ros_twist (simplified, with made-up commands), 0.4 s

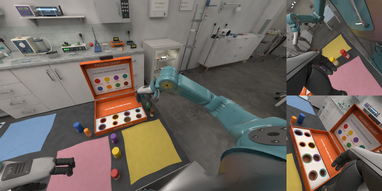R 470 -231 152, 0 0 -100, 94 34 0, 53, tips 15 13 124, 21 81 126, 4 81 125. L 335 168 143, 0 0 -100, 0 100 0, 56, tips 15 -11 124, 21 -82 125, 4 -82 125. Base. Head -30 42. Camera 153 -44 538, 65 -37 -66, -50 -87 0

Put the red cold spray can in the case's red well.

right_twist: {linear: {x: 0.000, y: 0.000, z: 0.000}, angular: {x: 0.00, y: 0.00, z: 0.00}}
right_gripper: {position: 0.054}
right_thumb: {thumb_x: 0.000, thumb_y: 0.000, thumb_z: 0.000}
right_index: {index_x: 0.000, index_y: 0.000, index_z: 0.000}
right_middle: {middle_x: 0.000, middle_y: 0.000, middle_z: 0.000}
left_twist: {linear: {x: 0.000, y: 0.000, z: 0.000}, angular: {x: 0.00, y: 0.00, z: 0.00}}
left_gripper: {position: 0.056}
left_thumb: {thumb_x: 0.000, thumb_y: 0.000, thumb_z: 0.000}
left_index: {index_x: 0.000, index_y: 0.000, index_z: 0.000}
left_middle: {middle_x: 0.000, middle_y: 0.000, middle_z: 0.000}
cmd_vel: {linear: {x: 0.005, y: -0.030}, angular: {z: 0.005}}
head: {pan: 0.00, tilt: 0.00}
